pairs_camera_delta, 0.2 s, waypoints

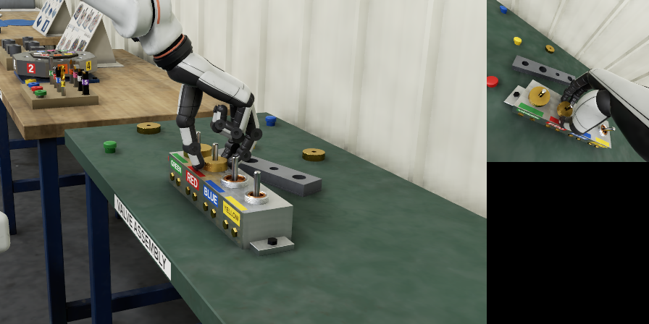R -49 -9 1139, -3 95 31, 93 -8 36, 37, tips 18 36 176, 36 93 178, 8 95 178, -14 61 79, -31 60 72. Base. Camera 1275, 3 -95 -31

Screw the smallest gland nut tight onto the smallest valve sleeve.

position x=+0 y=-6 z=+0 grip=+2 thumb thumb_x=+1 thumb_y=-1 thumb_z=+0 index index_x=-1 index_y=+2 index_z=+0 middle middle_x=+0 middle_y=+2 middle_z=+0 ring ring_x=+0 ring_y=+0 ring_z=+0 little little_x=+1 little_y=+0 little_z=+0 | base forward=+0 left=+0 turn_left=+0.0
